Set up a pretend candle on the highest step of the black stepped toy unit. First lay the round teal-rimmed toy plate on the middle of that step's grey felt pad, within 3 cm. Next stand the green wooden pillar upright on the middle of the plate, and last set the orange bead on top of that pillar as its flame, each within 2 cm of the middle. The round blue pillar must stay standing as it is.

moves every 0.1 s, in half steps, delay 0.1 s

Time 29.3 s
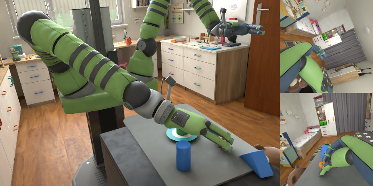C521 R545583370572568514537479409022t515522647i523559643m506558643e419507423 L594525470462491408409486539118t515527641i523390644m506390644e542459570

R498486502i500496499
R498472502t501506500i500495499m500498500
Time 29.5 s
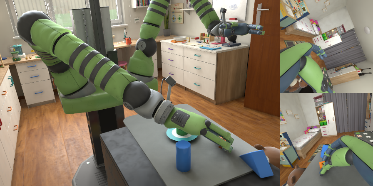C521 R545583371572568514537479409019t515524646i523559643m506558643e419507423 L594525470462491408409486539118t515527641i523390644m506390644e542459570

R498454500i499494499m500498500
R498446500t501506500i499493498
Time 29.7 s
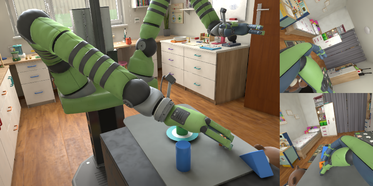C521 R545581371572568514537479409019t515525646i523559644m506558643e419506423 L594525470462491408409486539118t515527641i523390644m506390644e542459570

R498446500t501507500m500497499
R496458502
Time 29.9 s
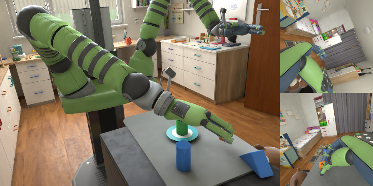C521 R545576370572568514537479409018t515525646i523559644m506558643e419503425 L594525470462491408409486539118t515527641i523390644m506390644e542459570

R496474500t501508500
R498486500i499493498
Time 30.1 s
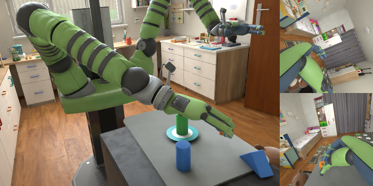C521 R545573371572568514537479409018t515525646i523558644m506558643e418501426 L594525470462491408409486539118t515527641i523390644m506390644e542459570

hold
hold
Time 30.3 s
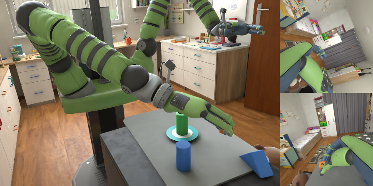C521 R545572370572568514537479409018t515525646i523558644m506558643e418500426 L594525470462491408409486539118t515527641i523390644m506390644e542459570

Rt501509500
hold
R490496506m500497499
R480490515i499492497
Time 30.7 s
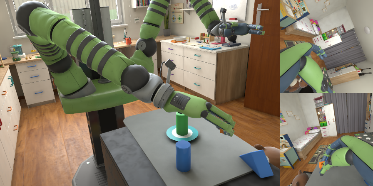C521 R545572370572568514537479409018t515525646i523558644m506558643e418500426 L594525470462491408409486539118t515527641i523390644m506390644e542459570

R463478527
R443466542
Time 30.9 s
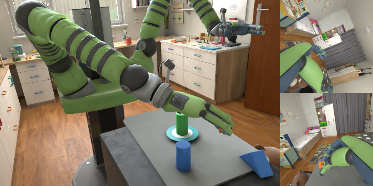C521 R544572371572568514537479409018t515525646i523558644m506557643e417499427 L594525470462491408409486539118t515527641i523390644m506390644e542459570

R426456552
R412452561
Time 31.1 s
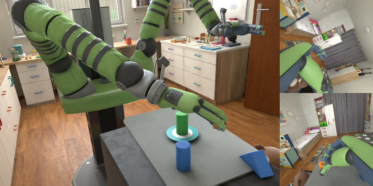C521 R540569374572568514537479409018t515525646i523558644m506557643e414495428 L594525470462491408409486539118t515527641i523390644m506390644e542459570

R412452563
R422460556
